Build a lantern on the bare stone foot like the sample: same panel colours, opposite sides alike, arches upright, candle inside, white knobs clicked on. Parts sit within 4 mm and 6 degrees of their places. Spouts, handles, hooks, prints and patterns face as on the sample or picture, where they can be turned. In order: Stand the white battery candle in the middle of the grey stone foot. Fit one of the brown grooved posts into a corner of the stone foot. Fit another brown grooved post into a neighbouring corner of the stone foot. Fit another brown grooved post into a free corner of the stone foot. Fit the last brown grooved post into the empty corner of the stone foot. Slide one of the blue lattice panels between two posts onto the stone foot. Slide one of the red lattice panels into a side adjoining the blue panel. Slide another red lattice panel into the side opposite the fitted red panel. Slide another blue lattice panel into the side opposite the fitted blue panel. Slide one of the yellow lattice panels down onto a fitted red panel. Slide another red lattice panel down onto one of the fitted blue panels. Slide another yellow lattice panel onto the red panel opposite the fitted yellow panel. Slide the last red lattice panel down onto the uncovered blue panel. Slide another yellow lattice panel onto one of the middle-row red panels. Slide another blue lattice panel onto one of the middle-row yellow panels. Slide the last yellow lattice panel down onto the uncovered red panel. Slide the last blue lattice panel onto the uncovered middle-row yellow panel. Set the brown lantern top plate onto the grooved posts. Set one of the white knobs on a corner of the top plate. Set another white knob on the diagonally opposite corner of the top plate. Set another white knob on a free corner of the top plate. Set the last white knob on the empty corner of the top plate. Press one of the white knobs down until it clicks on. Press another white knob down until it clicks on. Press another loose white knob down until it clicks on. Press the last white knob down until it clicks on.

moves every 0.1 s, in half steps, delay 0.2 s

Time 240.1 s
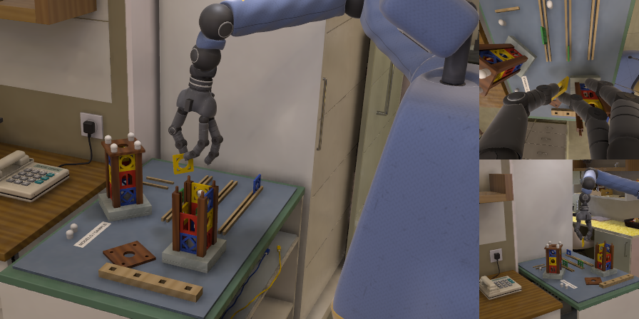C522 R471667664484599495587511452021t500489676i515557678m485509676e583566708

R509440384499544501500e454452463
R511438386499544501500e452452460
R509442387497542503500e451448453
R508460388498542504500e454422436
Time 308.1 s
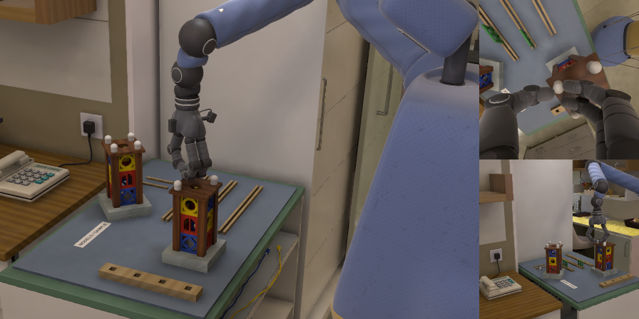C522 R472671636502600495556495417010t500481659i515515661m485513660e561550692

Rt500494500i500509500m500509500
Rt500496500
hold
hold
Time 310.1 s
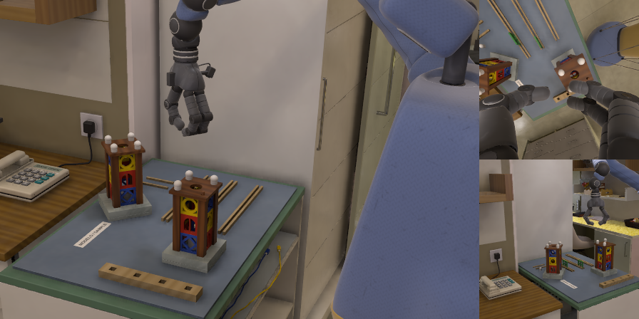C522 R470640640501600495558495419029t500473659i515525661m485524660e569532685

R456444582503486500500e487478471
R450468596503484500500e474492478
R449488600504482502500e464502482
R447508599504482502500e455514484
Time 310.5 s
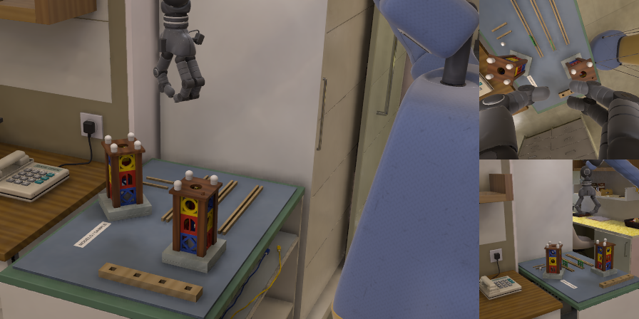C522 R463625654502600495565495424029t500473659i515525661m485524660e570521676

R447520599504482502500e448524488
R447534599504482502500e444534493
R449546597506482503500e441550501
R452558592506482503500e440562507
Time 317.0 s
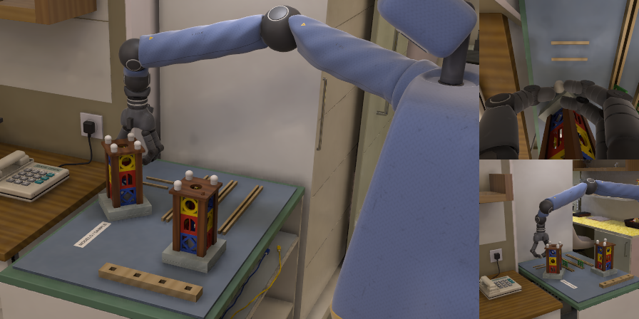C522 R430698721500600500590500457010t500482659i515516661m485513659e532583684

R520394457500494500500i500497499
R526400448501492499500t500501499e523434495
R530406439500492497500e525420485
R535412426499492499500e530422488
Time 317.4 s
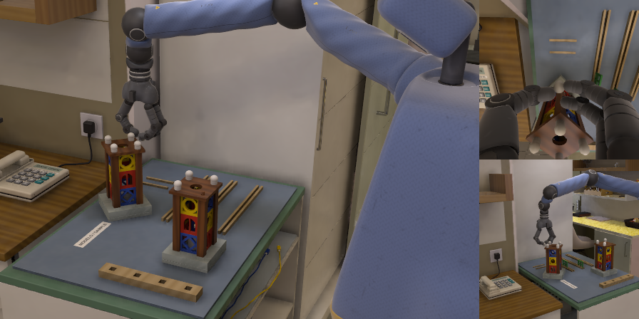C522 R433675715499600500592501460010t500482659i515516661m485513659e539568685

R541424415499490499500e538438497
R545438405499486499500e540450501
R550454395497486497500e538440491
R552468388497486497500e537444490
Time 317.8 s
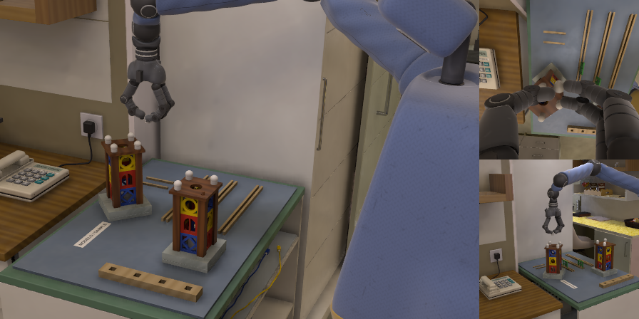C522 R440657700499600501594501466010t500482659i515516661m485513659e549551685

R555480383499484499500e535464500
R556494381499484499500e529484508
R555502380497484497500e521492508
R555508380497484497500e515496505
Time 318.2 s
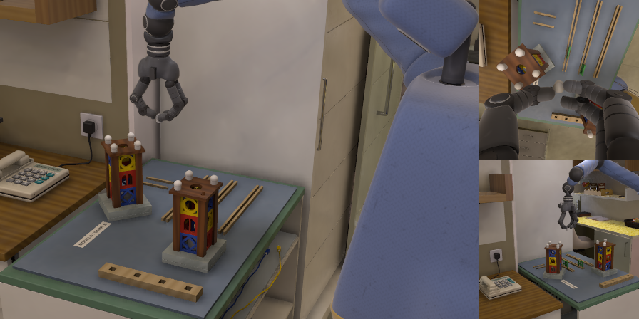C522 R451650677500600501597501476010t500482659i515516661m485513659e559539684

R556510379497484497500e511496503
R556510379497484500500e507498502
R556510379497484500500e499498499
R558512377497484497500e492498494
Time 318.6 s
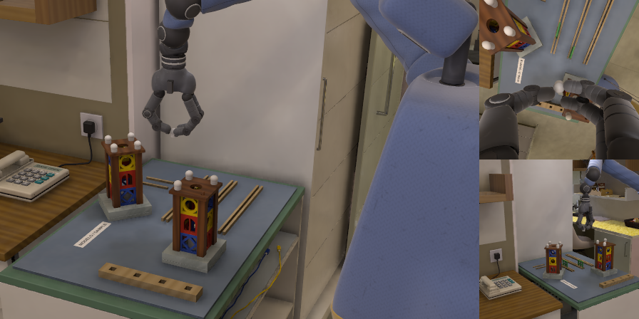C522 R462651656500600501599500487010t500482659i515516661m485513659e564536685

R555514377497484497500e483500491
R553518381499484499500e478502488
R546530400499486499500e472512491
R532550426496490498500e466528499
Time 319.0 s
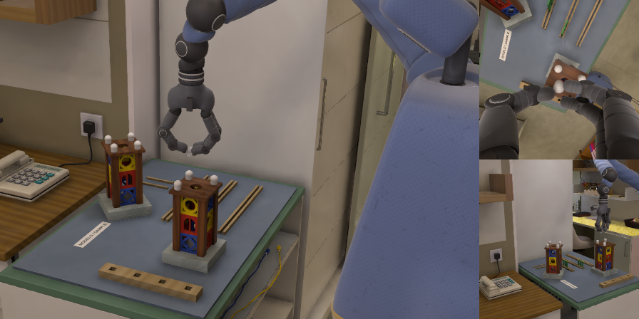C522 R474653631500600501600500498010t500482659i515516661m485513659e563533683

R518556455
R509544480
R503526492
R502508496500500500500
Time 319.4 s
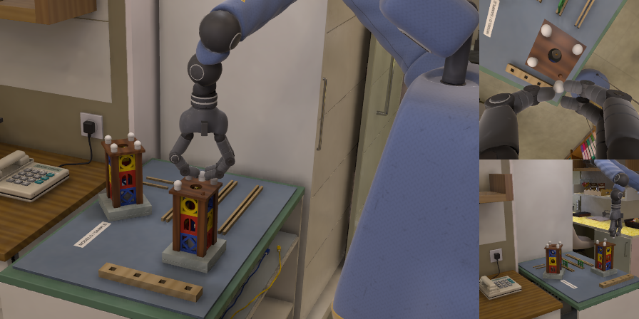C522 R483662612500600501600500507010t500482659i515516661m485513659e556536681

R502502496
hold
hold
hold
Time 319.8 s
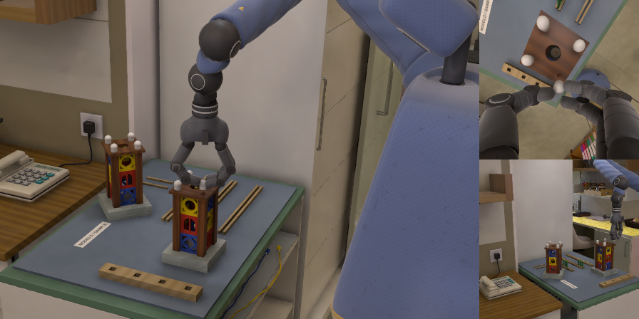C522 R483666612501600500600499507010t500482659i515516661m485513659e555539682

hold
hold
R500498497
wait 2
R498502504
R500506511500500497500
R500510511
R500512506
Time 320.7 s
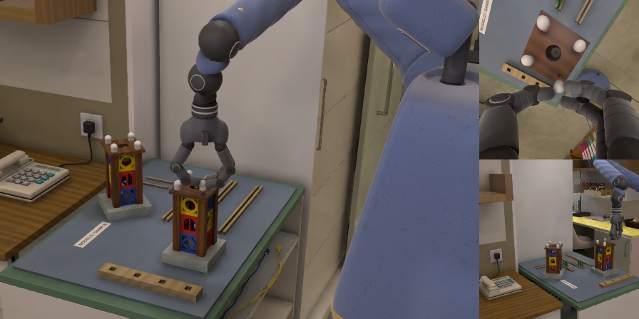C522 R483666612501600500600499507010t500482659i515516661m485513659e555539682

R500512500
R500508497
R502508496
R502510496
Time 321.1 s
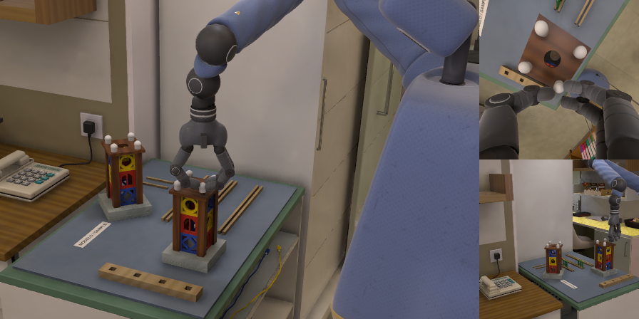C522 R483669614502600500600498507010t500482659i515516661m485513659e554541683

Rt500502500i500497499
hold
hold
R500498497
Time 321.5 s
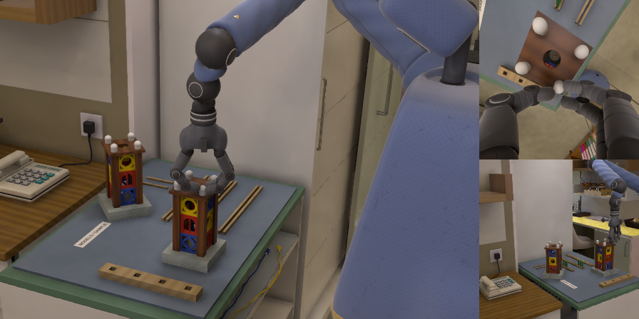C522 R483671614502600500600498507010t500482658i515515660m485513659e554543683

Rt500500499i500499500
Rt500499500i500501500m500501500
Rt500497500i500502500m500503500
Rt500496500i500504500m500504500
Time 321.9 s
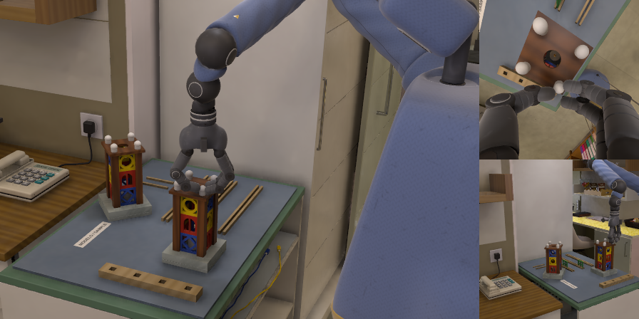C522 R483671614502600500600498507010t500482659i515515661m485513659e554543683

Rt500495500i500505500m500505500
Rt500494500i500508500m500509501
hold
Ri500504499
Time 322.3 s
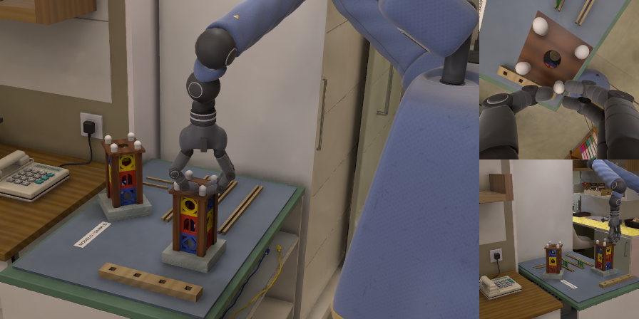C522 R483671614502600500600498507016t500479659i515518661m485516659e554543683

hold
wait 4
R500496497
R500488497
R500478497
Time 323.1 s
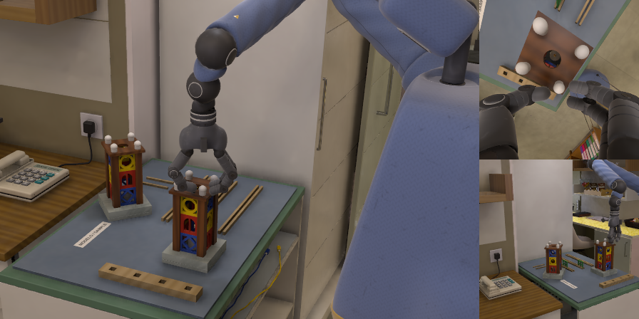C522 R483671614502600500600498507028t500474659i515525660m485524660e554543683

R502464496e516480496
R502456496e520474495
R500460497
R500472497
